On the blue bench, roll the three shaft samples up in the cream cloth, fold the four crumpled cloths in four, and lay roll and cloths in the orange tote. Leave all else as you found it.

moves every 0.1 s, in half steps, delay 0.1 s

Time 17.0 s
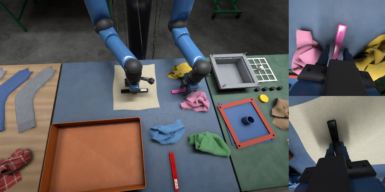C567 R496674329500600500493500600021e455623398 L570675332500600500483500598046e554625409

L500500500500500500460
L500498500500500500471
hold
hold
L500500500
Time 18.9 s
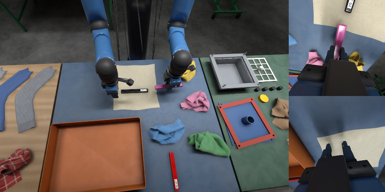C567 R469662320501600500493500600040e450623396 L541660331501600500487500599021e552624407

R422494473 L403506496501504502500
R425494474 L403504496499504503500
R435496477 L404506497498504501500
R448496482 L404506497
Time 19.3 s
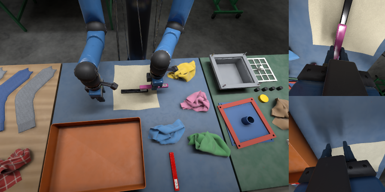C567 R453661314501600500493500600040e447622392 L520661330500600500490500600021e549624402

R463496489 L404506497501502502500
R477496492 L408508496501504502500
R490498496 L429518496
L454530499
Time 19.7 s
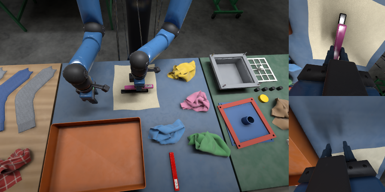C567 R445661312501600500493500600040e445621389 L500662330501600500493500600021e543622396

R500500500 L478532500
L494524500
L500514500
hold
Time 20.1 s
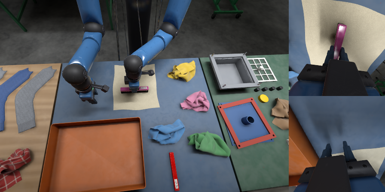C567 R445661312500600500493500600040e445621389 L496668330500600500493500600021e540622395

hold
hold
hold
L500502500
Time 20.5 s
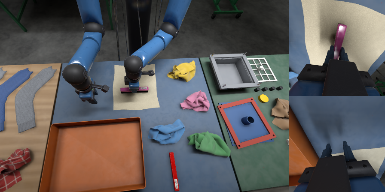C567 R445661312500600500493500600040e445621389 L496669329500600500493500600021e541622395

L500508500
L500510500
L499508498
hold
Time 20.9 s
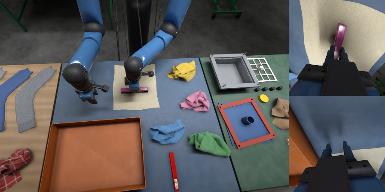C567 R445661312500600500493500600040e445621389 L496671329500600500493500600021e541622395

L500500500
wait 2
L500500500500502500519
hold
L500500500500500500500
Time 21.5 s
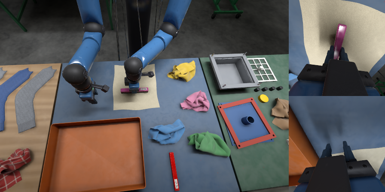C567 R445661312500600500493500600040e445621389 L496671329500600500494500600022e541622395

hold
hold
hold
L501488502
L502476499
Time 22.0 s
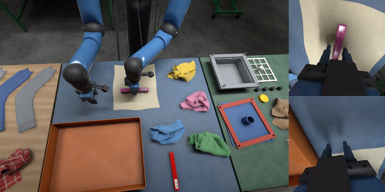C567 R445661312500600500493500600040e445621389 L496671329500600500493500600040e541622395

L503460497500498500500
L508450493499494503500
L523452478496484506500
L539462463496472510503
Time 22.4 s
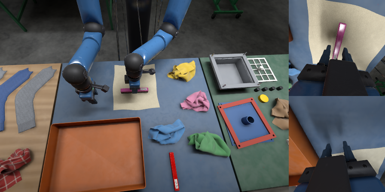C567 R445661312500600500493500600040e445621389 L497663328499600499491501600040e540622394

L545474456494466513500
L546482454494466511505
L547486455494468511500
L546486454492468512506
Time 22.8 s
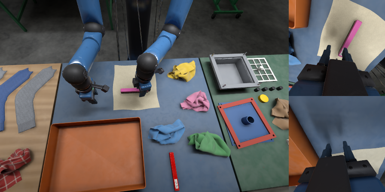C567 R445661312500600500493500600040e445621389 L506657319491599494469503595040e543622392

L546486454492466512500
L549486455494466511508
L549486455494468511500
L548486453494468511500
